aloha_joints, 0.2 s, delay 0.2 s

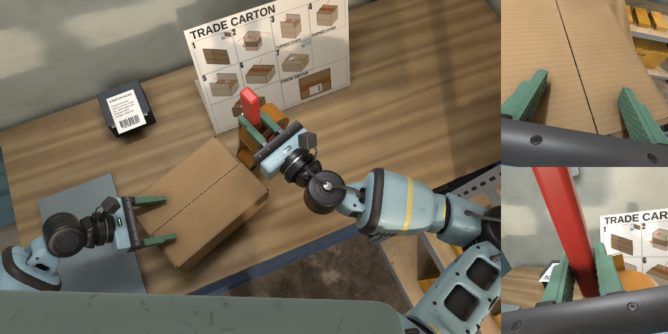R joints 70 74 -63 133 -17 -38 90, 530 -253 301, 94 33 0, 33 -94 2, 23. L joints 72 35 -67 103 100 -49 -47, 444 -11 129, -5 -86 -51, -100 6 0, 80. Torso joints 463. Base. Camera 201 -132 967, 32 -12 -94, -36 -93 -1
[1.260, 0.612, -1.169, 1.796, 1.744, -0.848, -0.813, 0.73, 1.217, 1.283, -1.104, 2.323, -0.291, -0.660, 1.575, 0.20, 0.463, 0.000, 0.000, 0.000]

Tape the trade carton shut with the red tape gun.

[1.269, 0.604, -1.198, 1.779, 1.711, -0.867, -0.789, 0.73, 1.386, 1.192, -1.199, 2.418, -0.161, -0.842, 1.300, 0.00, 0.461, 0.000, 0.000, 0.000]
